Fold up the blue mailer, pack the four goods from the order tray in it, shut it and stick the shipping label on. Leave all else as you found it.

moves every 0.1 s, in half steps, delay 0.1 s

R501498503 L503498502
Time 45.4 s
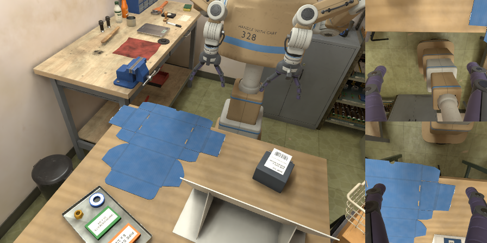C543 R534670498500600500595500470126t500426646i500574647e501579537 L606660467500600500405500530126t500575646i500426647e656571489

R503492502e492514490 L502492504
R503478502e480530483 L501478503e500496488
R502462501e476532478 L501464503e502490482
R501458503e482520479 L502458501e500484481
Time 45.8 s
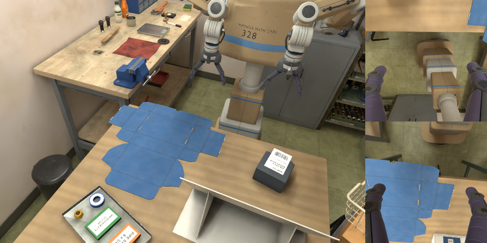C543 R534667498500600500595500470126t500426646i500574647e499582535 L606657467500600500405500530126t500575646i500426647e656571488

R502464504e492498486 L503462502e499486483
R502480504 L503478502e498500485
Le496510491
L502498504
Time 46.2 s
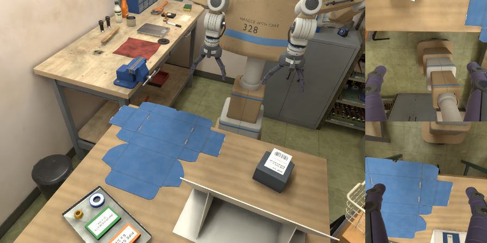C543 R534661498500600500595500470126t500426646i500574647e496583533 L606652467500600500405500530126t500575646i500426647e657568484

hold
hold
B501499500
B504494499
B509486498
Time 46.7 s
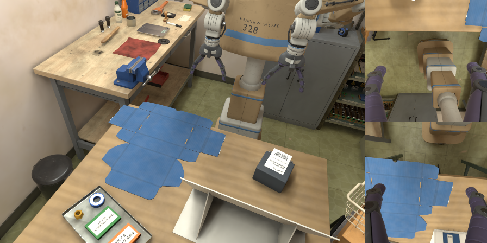C543 R534661498500600500595500470126t500426646i500574647e496583533 L606652467500600500405500530126t500575646i500426647e657569484

B515476497
B522467496
B527460495
B530454494
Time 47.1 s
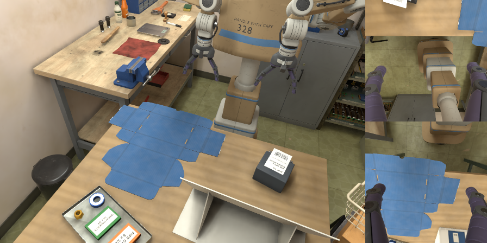C543 R526661496500600500595500469126t500426646i500574647e484583531 L598652465500600500405500531126t500575646i500426647e645569481

B533449493
B535446493
B537444493
B537443492
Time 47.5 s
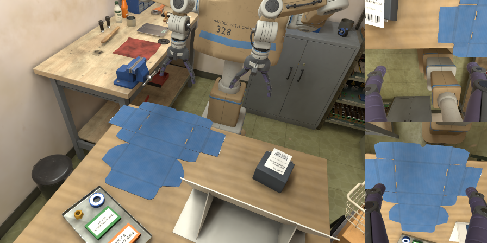C543 R497661491500600500594500467126t500426646i500574647e460583527 L568652458500600500406500533126t500575646i500426647e619569473

B535446492
R502496504 B533449493
B531452494
B527459495
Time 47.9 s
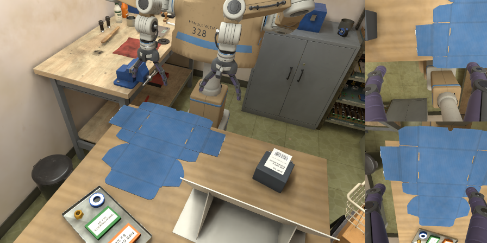C543 R468661486500600500594500465126t500426646i500574647e432582523 L538652451500600500406500535126t500575646i500426647e590569466

B522468496
B516476497
B510484498
hold
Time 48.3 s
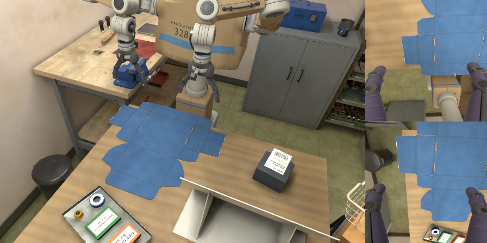C543 R449661483500600500593500464126t500426646i500574647e414582520 L519652447500600500407500536126t500575646i500426647e573569461

hold
hold
hold
hold
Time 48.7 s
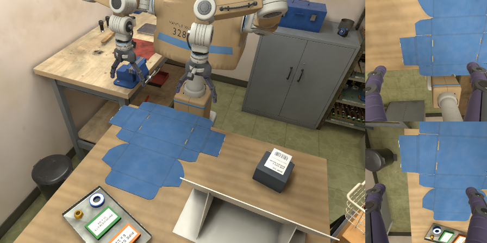C543 R448661483500600500593500464126t500426646i500574647e412582520 L518651447500600500407500537126t500575646i500426647e570568460

R496500502t500505500i500494500 L502502501500492500500t500495500i500506500e499498502
R497504505499500497500t500512500i500488500e494498506 L510506504500480500500t500488500i500512500e504496500
R496508510498500496500t500512500i500489500e486498515 L518514504500466500500t500488500i500512500e511506493
R493512512497500493500t500510499i500490499e478506520 L526522504500450500500t500490500i500511500
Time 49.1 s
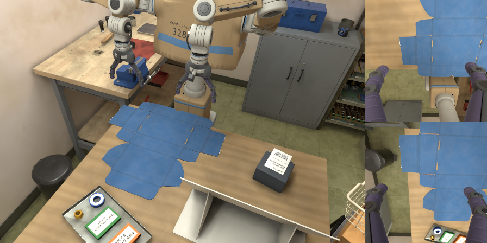C543 R447662483501600500593499463120t500431646i500568647e411582521 L518652447500600500405500530120t500569646i500432647e570568461

R487516513496500491500t500507500i500489500e466524524 L528528504500438500500t500493500i500511500
R482522514496500488500t500505500i500489500 L530530505500430500500t500495500i500511500
R477530519494500487500t500505500i500488500 L530532505500428500500t500495500i500511500e522520483
R472534523493500484500t500506500i500489500 L530532505500428500500t500494500i500511500e519514488
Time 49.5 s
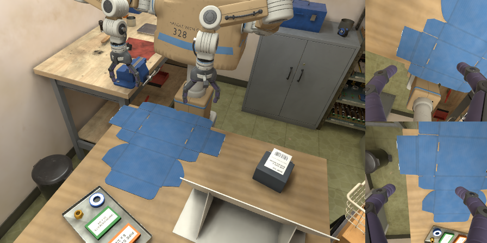C543 R444666485508600497593492463095t500442646i500554647e405586526 L524658448500600500401500487095t500558646i500446647e575573457

R471536524492500483500t500507500i500489500 L531532507500428500500t500493500i500511500e521520485
R468538525493500481500t500508500i500488500 L532532506500426500500t500492500i500511500e521528482
R468538525493500481500t500508500i500488500 L533534504500426500500t500492500i500512500
R469538523492500483500t500508500i500488500 L531534503500428500500t500492500i500512500
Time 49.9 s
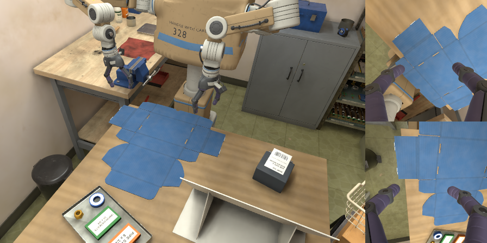C543 R438674490520598492591479464074t500450646i500541647e394595538 L530666448500600500422500438074t500550646i500459647e581577453

R472538523492500483500t500508500i500489500 L531532503504430500500t500492500i500512500
R471538524493500481500t500508500i500495500 L533532504508428503500t500492500i500505500
R471538524493500481500t500511500i500495500 L536532503516430505500t500489500i500505500
R472538523493500481500t500512500 L535532501521432508500t500488500
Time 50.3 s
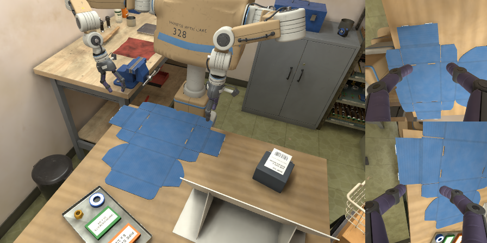C543 R431683494533594487587465466052t500460646i500529647e388603552 L536674449498600503465502406052t500540646i500471647e588584450

R473538521493500484500t500502500i500495499 L537534502524432510500t500498499i500505499
R476536520494500487500t500510498i500482495 L535532501524434510500t500490497i500518495
R479536518494500487500t500504499i500495499 L537534502526432511500t500495499i500506499
R484534514495500490500t500513497i500487496 L537534502526434511500t500487498i500513496
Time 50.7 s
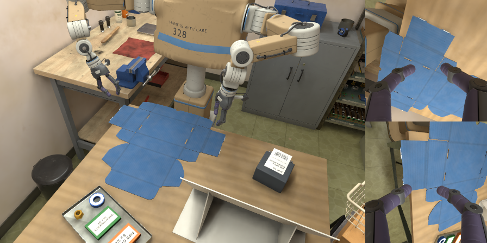C543 R426691498543589484583454468040t500469646i500525646e386609561 L542680449489598515508516402040t500532646i500475647e602595448

R488536511495500492500t500500501i500510502 L537534502526434511500t500500501i500491502
R493534507497500493500i500509502 L535532501523434512500
R499532506 L536534503525432513500
R502530504 L535534505525436513500t500502501
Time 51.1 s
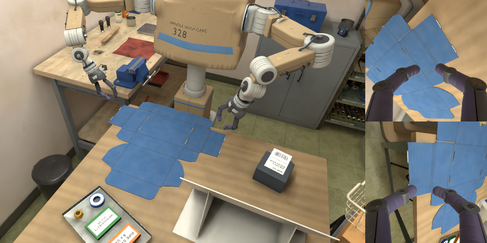C543 R422700501550584481579446470029t500476646i500521645e386613563 L549689449468592524556538426028t500524645i500479645e619605452

R506530501 L530538505521442511500
R504528500 L523542505516454508500
R503524499 L513550506511470505500
R503520499 L502554504505484503500e497524501
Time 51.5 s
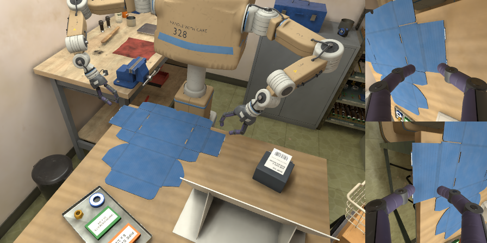C543 R423707501551584481578446470035t500474646i500525646e387616561 L555697450452585521576552462035t500526646i500475646e632614460

R502516501 L498554503502492501500
R503514502 L497548505
R503506502 L497534505499500502500
R503502502 L498520503
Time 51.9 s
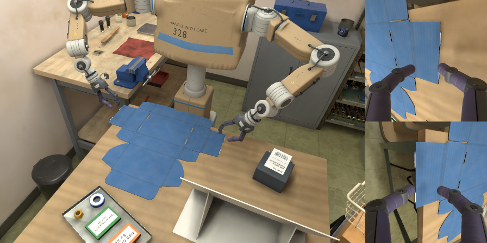C543 R423711500551584481578446470035t500474646i500525646e387618560 L555709450450584520579554470035t500526646i500475646e631619460

R501500503 L501508503
hold
hold
hold
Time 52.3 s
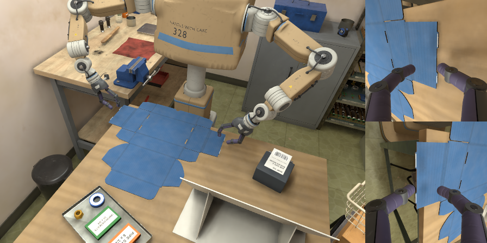C543 R423712501551584481578446470035t500474646i500525646e387619560 L554712450449584520578555470035t500526646i500475646e630621459

hold
hold
R502494504 L501494503
hold
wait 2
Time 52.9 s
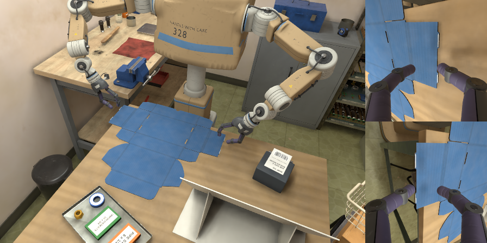C543 R423712501551584481578446470035t500474646i500525646e387619560 L554712450449584520578555470035t500526646i500475646e630621459

R506508499 L496510502
R510520495e505508477 L492520502
R511524493 L489524503
R510520495 L489520503
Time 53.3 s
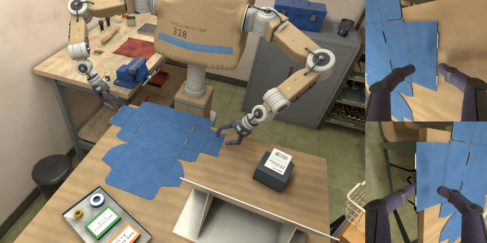C543 R424714500551584481578446470035t500474646i500525646e388620558 L553714450449584520578555470035t500526646i500475646e629622459

R513512498 L489514507
R514504497 L489506507
R517500496 L489502507
R517498496 L486500508
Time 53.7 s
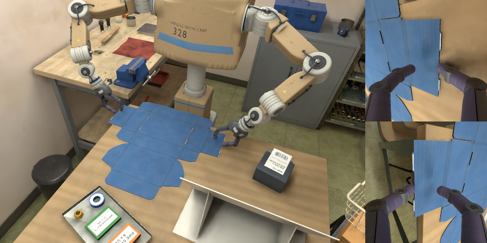C543 R427717499551584481578446470035t500474646i500525646e388621556 L551717451449584520578555470034t500525646i500475646e626624458

R514496497 L486498508t500502500
R511496497 L489496507
R508494498 L491494506
R506488499 L494490506
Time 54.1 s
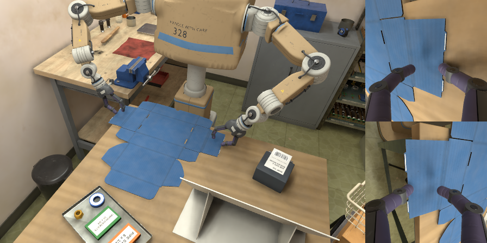C543 R429717498550584481579446470038t500471646i500525646e389622555 L549717452450584519579554470036t500528646i500475646e625625457

R504482500t500504499 L498484503t500499501
R506476499t500505499 L500476500t500497500
R515476491t500506499 L507476493t500496500
R524478480 L515478483t500495499
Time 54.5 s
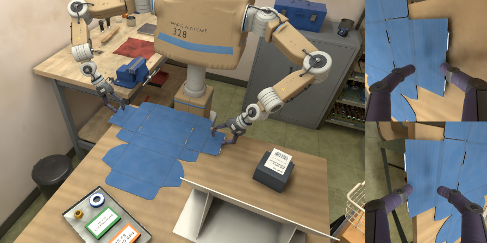C543 R430714497550584481579446470038t500471646i500525646e388620555 L548714451450584519578554470039t500530647i500475646e626623457

R532480471t500506499 L519480477t500494499
R535480470 L518480476t500493499
R533472478t500507498 L503472488500500500500
R530464486500500500500t500508498 L486464503499500497500t500492498
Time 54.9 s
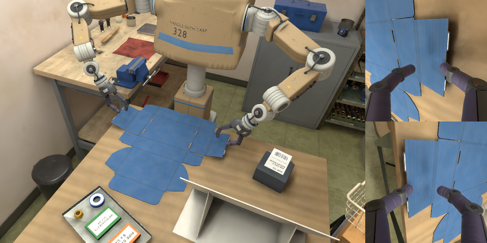C543 R435710492550585481579447469039t500471647i500525646e389620551 L552710446450584519579554470038t500530647i500475646e628621458

R533462488501500506500 L471462513497502493500t500491498
R541468488504500509500t500509498 L463466515496502491500t500491498e467478477
R542474486504498512500e514482455 L460472515496500488500t500491498
R538482488504498512500t500508499e516482451 L463480515494500487500t500492499
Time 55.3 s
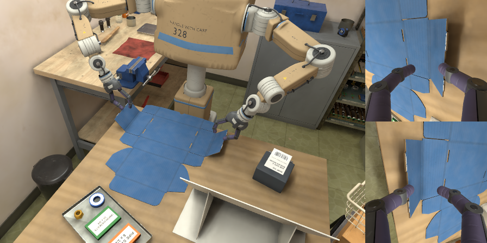C543 R440704489545587482581451468037t500473646i500525646e390617547 L548704448455587518582549469036t500528646i500475646e625617455

R526492492504500509500t500503500 L475490510
R513494498t500496501 L491494506499500497500t500503501
R502494504500500500500t500494501 L502494504t500506501
R493500507499500494500t500495501 L509498501500500504500
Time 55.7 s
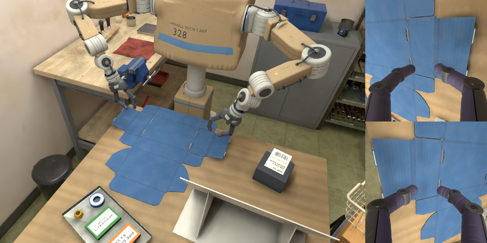C543 R446702487539591485585458467032t500477645i500525646e392614540 L543702449461591516585542468031t500522645i500475646e619615452

R475510513496500488500 L525508494504500512500
R461514518493500481500 L541516488507500519500
R454506521492500483500 L547508485506500518500
R455494519495500490500 L547494485504500512500
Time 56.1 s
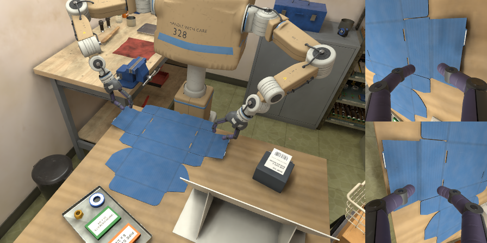C543 R440704490548586482580449469035t500474646i500526646e390616547 L549704447452586518580551469035t500526646i500475646e625616455

R463476517 L539474487
R471464513 L530464490500500500500
R484472507 L517472496499500497500
R497488505502500501500
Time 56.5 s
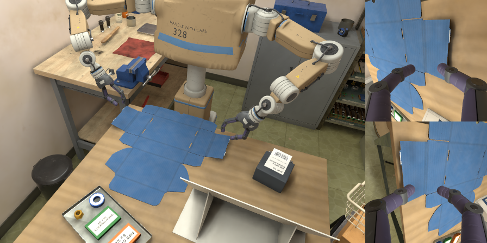C543 R432699492550584480579446469035t500474646i500526646e388614555 L556699444450584519579554470035t500526646i500475646e632615460

L502496501
hold
R502498501 L501498503
R508496495504506498500 L499498513503496502500
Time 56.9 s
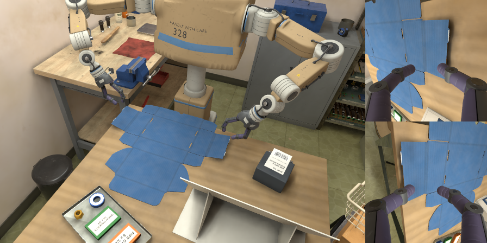C543 R432698492550585481579447469035t500474646i500526646e387614555 L557698444450585519579553470035t500526646i500475646e632614460

R514496490509514494500 L499498525507488504500
R526494481515526488500 L495502542514478508500
R538494469518538483500 L495504558520470513500
R543494465522544480500 L495504570525464513500
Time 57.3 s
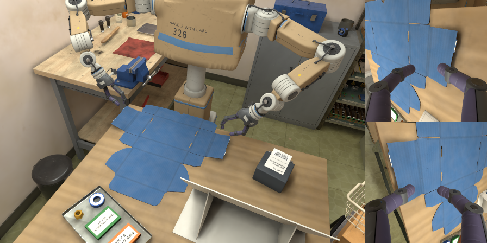C543 R435698490552583481572445458035t500474646i500526646e388615553 L556699449446582519580557480035t500526646i500475646e636615463

R544492464524544480500 L491504575527462514500
R543492465524544480500e512512470 L490504576525462516500
R544492464523546479500e511514474 L490504576525460516500
R544494464523546479500e512520477 L489506575527462514500
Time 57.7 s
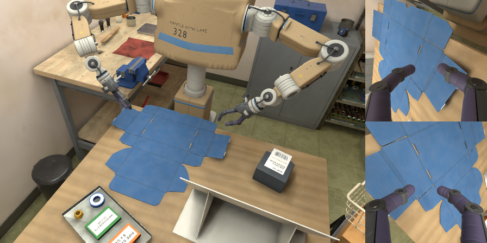C543 R445697481557578477541448426035t500474646i500526646e390618547 L553700466432571517573566517035t500526646i500475646e644619471

R545496462524544480500e515522472 L487508574525464513500
R548504452524546480500e521528462 L476516572521466511500
R550516442524544480500e531534451 L463524567516470508500
R555528430526544481500 L451534564512476503500
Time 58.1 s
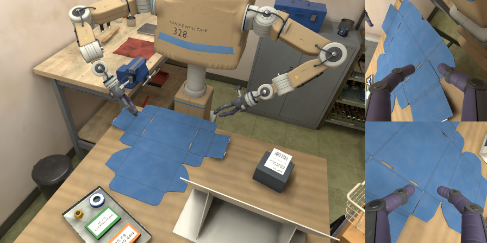C543 R456697471560574471506460409035t500474646i500526646e394622540 L549703481423563509559566546035t500526646i500475646e648623477

R557534423526546481500 L444540560509478501500
R557536423526544481500 L443542554506480499500e445582482
R558536421526544481500 L445544551505482496500
R555536423525544483500 L451544540503482492500
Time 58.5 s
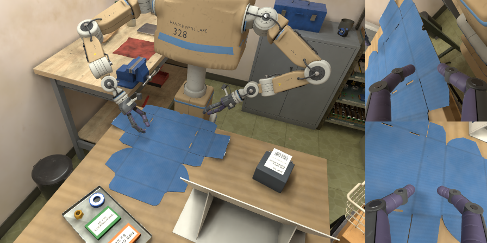C543 R468705453561572467471481406036t500474646i500526646e404632527 L537712492422563501551562559035t500526646i500475646e639638474

R552542431523540486500 L457542527501482491500
R539548449516530489500 L465536511501484491500
R522548469509518494500 L472526496501486491500
R507544488 L477514481500490493500
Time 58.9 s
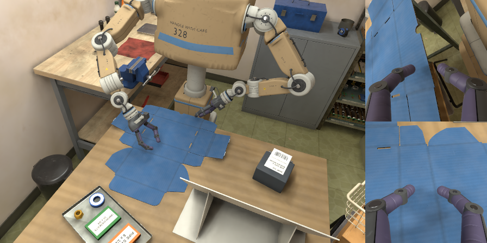C543 R478715440560571463448500415036t500474646i500526646e421640516 L529721496426567493547558567035t500526646i500475646e628653475

R503538499 L480506471499492494500
R499522502 L487500475499494494500
R498514503499502502500 L492498486500496496500
R499514506 L496496491
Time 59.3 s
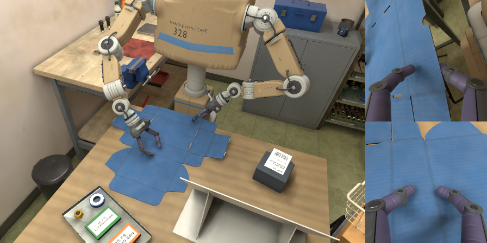C543 R478720438560570462446500416035t500473646i500525646e428643514 L525722491430571489546556569035t500527646i500475646e623655474

Ri500502501
hold
Rt500500501 L500498500
L500496500499500502500
L498480499500502504500t500498500
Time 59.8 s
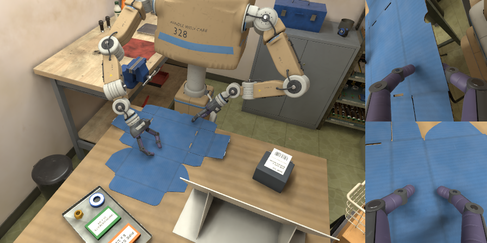C543 R479720438560570461446500416035t500474645i500525646e428644514 L525722490430571489545556570036t500528646i500475646e623654473

Rt500499501i500502501 L497460498499506509500
L499438494497512517500
L499422490498516522500e534450483
Rt500499502i500503502 L496416483499518525500t500497499e532442480
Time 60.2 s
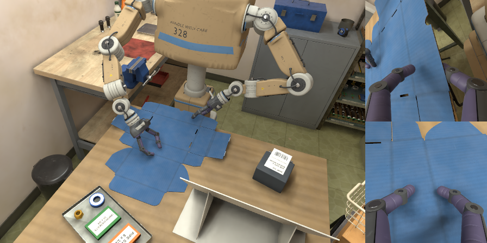C543 R478720438560570461446500416035t500474646i500525646e428644514 L525715490425566491545559567037t500528646i500475646e626650472

L494414480499518525500t500496499
L491416473499518525500
L490418468500520526500
Rt500498501 L488424462502520527500
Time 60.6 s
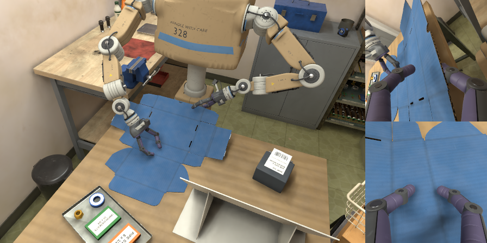C543 R478720438560570461446501416035t500474646i500525647e428644514 L524699486416554499542567562036t500527646i500475646e633639468

Ri500504501 L487426457503520525500t500497500
L484430450503520525500
L483438447504518524500
L484452454505514519500
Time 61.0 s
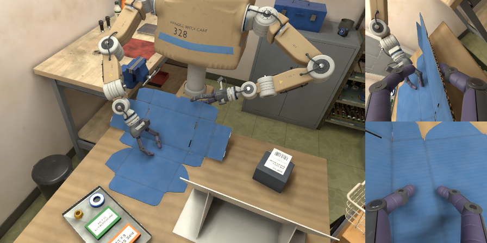C543 R478720438560570461446501416035t500474646i500525647e428644514 L520681476407534514536574557035t500527646i500475646e635630466

Rt500498500 L487464464502510515500
L493478481501506510500e490492489
Ri500505500
R499514506501500503500 L499496502500500500500t500498499
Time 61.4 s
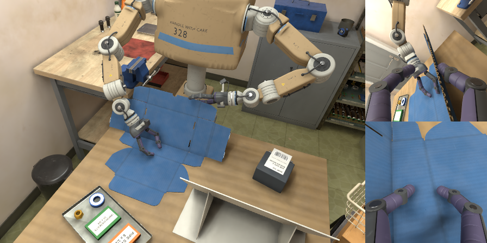C543 R478720438560570461446501416035t500473646i500525647e428644514 L518674468406524523532577556035t500526646i500475646e633628463

Rt500498501i500506501
hold
R497514508
hold
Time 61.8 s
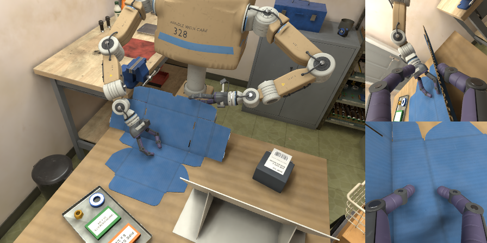C543 R478720438561570462446501416035t500474646i500525646e428644514 L518673468406524523532577556034t500526646i500475646e633628463

Ri500506502 L498498503
L496500502
Lt500499499
Rt500497502
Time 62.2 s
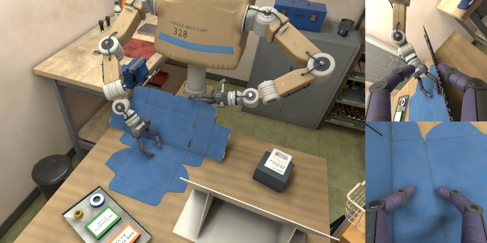C543 R479720438560570461446501416035t500474646i500526646e428644514 L518674468405524523532576556034t500526646i500475646e632628463

hold
hold
Rt500496502i500506502 L503506514498496496500t500513500i500487500
L506520528496492491500t500521500i500482500
Rt500496501 L513538543497488482500t500522499
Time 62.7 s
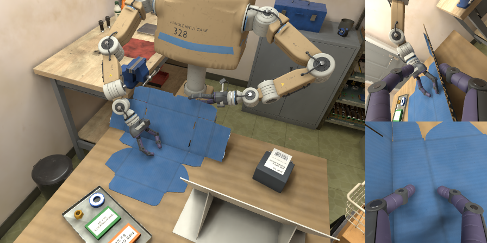C543 R478720438561570462446501416035t500474646i500526646e428644514 L518674469406525522533576556039t500529645i500473646e633628463

L516554554498484477500t500515499i500491500
Rt500495501 L517566560497480475500
L516572557496480472500t500502500
L513576548497480470500t500498501
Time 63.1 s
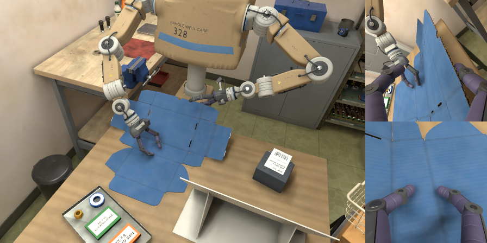C543 R478720438560570461446501416035t500474646i500525647e428644514 L522688481409541508538572559078t500552645i500457647e635633467

Ri500507502 L510582541499480471500t500493501
R499514506 L508588533501480472500t500492501e466558509
R499508506i500508502 L506590528501480472500e461558509
R499488506 L509580527500488477500
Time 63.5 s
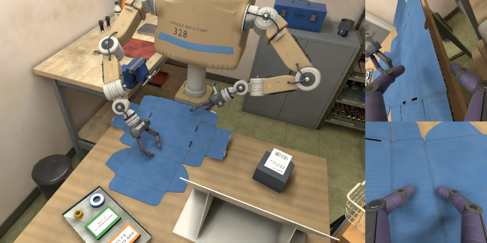C543 R478720438560570461446500416035t500474646i500525647e428644514 L524707488420559496543563564071t500545646i500457647e630644469

R496466510 L517566529501496484500
R496442521498498499500t500500499i500503500e452474517 L533534530502508497500
R494436541496496495500t500503499i500496499e437474529 L551502527505520508500
R488448568494492491500i500494498 L566474503511520512500
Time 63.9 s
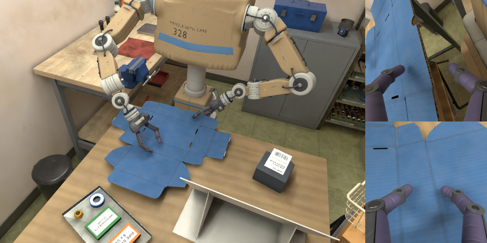C543 R478715440560570461446500416046t500470647i500532648e421641516 L528719493425566496548559566070t500544646i500457647e628651473

R485468589493490489500 L572456479518512513500
R481480599492488486500t500501500 L569448458520506513500
R482486602493488484500 L559450447521502511500
R481496603493488484500 L539460430526496507500
